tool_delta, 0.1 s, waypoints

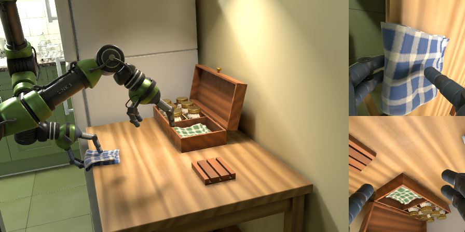R -83 350 972, 15 90 40, -93 0 36, 93, tips 0 -55 145, 12 54 146, -12 55 146. L -322 511 1099, 59 79 17, 76 -61 23, 49, tips 0 32 145, 12 -33 146, -12 -33 146. Base. Camera 522, -2 33 94, 100 7 0

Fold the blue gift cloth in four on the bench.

R502500499500500500499t500501500i500500500m500500500 L500501501501500500508t500505501i500497501m500497501 B500500500
